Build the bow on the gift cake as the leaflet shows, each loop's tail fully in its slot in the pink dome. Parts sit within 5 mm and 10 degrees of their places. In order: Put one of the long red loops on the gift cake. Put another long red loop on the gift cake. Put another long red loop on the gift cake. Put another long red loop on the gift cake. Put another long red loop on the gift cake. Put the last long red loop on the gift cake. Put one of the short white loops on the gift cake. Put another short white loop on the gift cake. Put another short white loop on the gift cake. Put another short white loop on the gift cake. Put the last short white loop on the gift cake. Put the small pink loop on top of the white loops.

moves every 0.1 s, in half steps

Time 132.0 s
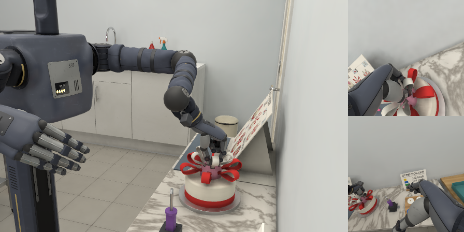C517 R448557387544564563582500443096t515488623i521606624m504606625r487607622l472604602e330530393 L531601466505600506400506496000t515463625i516440626m507456569r490459562l479461556e509538541

L500512510e501498504
L501504506
hold
R500500500
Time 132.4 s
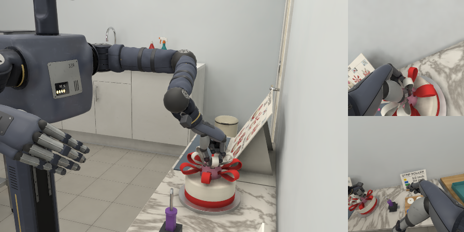C517 R448557387544564563582500443096t515488623i521606624m504606625r487607622l472604602e330530393 L531601467505600506400506496000t516463625i516440626m507456569r490459562l479461556e509537542

hold
Lt500496498r499500499l500499500
Lt500499499i500501499m500501501r499500500
Lt499505500i499497500m500501503r500500502l500500502
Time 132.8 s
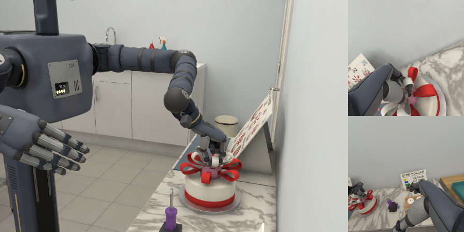C517 R448557387544564563582500443096t515488623i521606624m504606625r487607622l472604602e330530393 L531601467505600506400506496001t516464624i516440625m507456570r490459562l479460556e509537542

Lt499508500i499494500m500501504r500500502
Lt499509500i499493500r500500502
Lt500506500i499494500m499500502r500500502l500500502
L500500500
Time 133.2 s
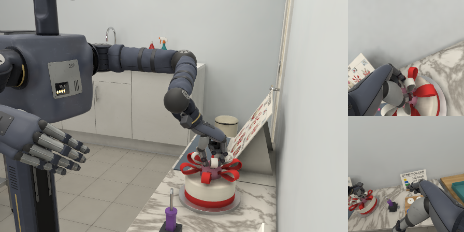C517 R448557387544564563582500443096t515488623i521606624m504606625r487607622l472604602e330530393 L531602467505600506400506495012t515473625i515433625m506457574r490459565l479461559e509537542

Li500499500
L500496500i500501500r500501501
L500480498
L504462499
L509444506500502502500t500499500
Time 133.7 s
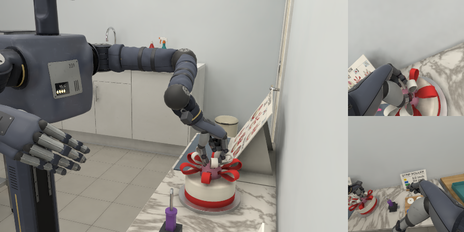C517 R448557387544564563582500443096t515488623i521606624m504606625r487607622l472604602e330530393 L532598467505600506400506496012t515473625i515434625m506457574r490460566l479460559e509536542

L513434513499504506500
L520438521498508518500
L524448528495514532500
L533454543490520543500e506482569
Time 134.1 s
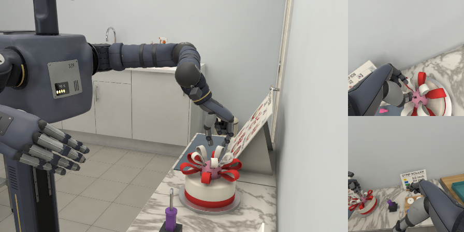C517 R448557387544564563582500443096t515488623i521606624m504606625r487607622l472604602e330530393 L535585471493600505400493502012t515472625i515434625m506457574r490460566l479460559e511530550

L540456557484524550500
L542462574480524551500
L539476585474524549500
L539490596469524546500
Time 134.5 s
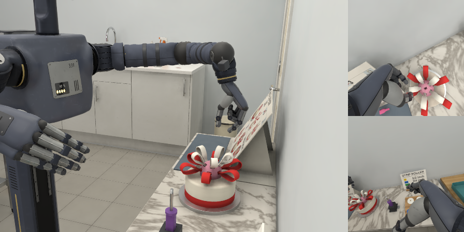C517 R448557387544564563582500443096t515488623i521606624m504606625r487607622l472604602e330530393 L542577485458590495411460522011t515472625i515434625m506457574r490460566l479460559e511532568

L537502603464520541500
L530514606459516534500
L524524606457510527500
L518534607457504519500e467540589
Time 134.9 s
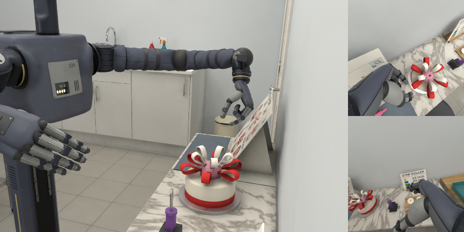C517 R448557387544564563582500443096t515488623i521606624m504606625r487607622l472604602e330530393 L548579506435573478427449546011t515472625i515434625m506457574r490460566l479460559e507541587

L512540604458500511500e456536590
L507548600461494501500e450534589
L502554597464488496500e442528589
L498560594468482486500
